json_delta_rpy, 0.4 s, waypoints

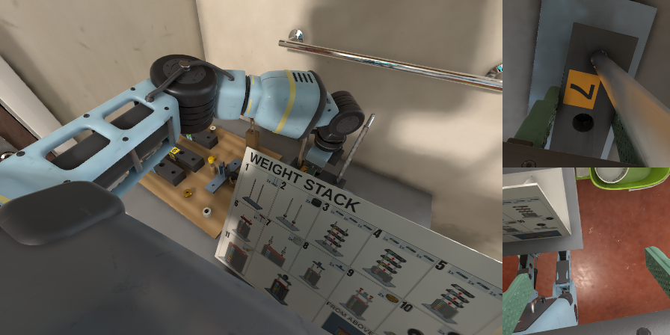R 279 -292 368, 0 0 -100, 0 -100 0, 110. L 584 41 86, 6 7 -100, 98 -18 4, 50. Base. Head 27 48. Camera 173 36 515, 60 30 -74, 45 -89 0

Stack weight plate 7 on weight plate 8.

{"right": {"position": {"x": -0.3, "y": -0.7, "z": -0.3}, "rotation": {"roll": -0.2, "pitch": -0.3, "yaw": -0.1}}, "left": {"position": {"x": 0.0, "y": 0.0, "z": -4.0}, "rotation": {"roll": 0.4, "pitch": -0.4, "yaw": 0.4}, "grip": 0.62}, "base": {"forward": 0.0, "left": 0.1, "turn_left": 0.0}}
